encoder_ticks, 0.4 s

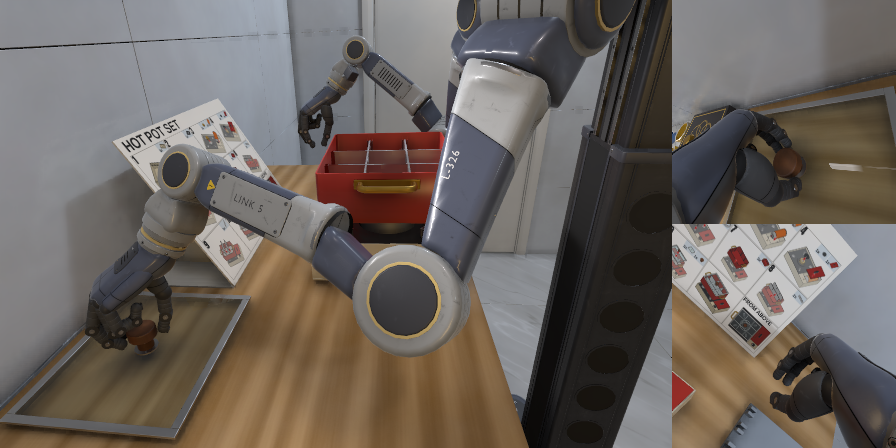R joints 64 31 -39 104 41 -94 -23, 463 -348 143, 0 0 -100, 96 26 0, 14, tips 15 32 125, 24 61 126, 6 61 125, -10 40 66, -22 39 60. L joints 46 38 -66 85 4 -80 58, 561 286 41, 0 -1 -100, -81 -59 0, 39, tips 15 -20 125, 23 -74 125, 7 -73 126, -10 -40 66, -21 -39 60. Torso joints 599. Base. Camera 190 653 399, 21 -88 -43, -98 -21 -5
2772,2406,1607,3231,2519,982,1785,14,15,32,125,24,61,126,6,61,125,-10,40,66,-22,39,60,2569,2481,1301,3014,2093,1137,2706,39,15,-20,125,23,-74,125,7,-73,126,-10,-40,66,-21,-39,60,599,0,0,2048

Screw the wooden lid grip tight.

2772,2406,1608,3233,2520,981,1785,15,15,31,125,24,62,126,6,61,125,-10,40,66,-22,39,60,2329,2548,1441,2826,2013,878,3135,32,15,-21,125,23,-66,125,7,-70,126,-10,-40,65,-21,-39,60,599,0,0,2048
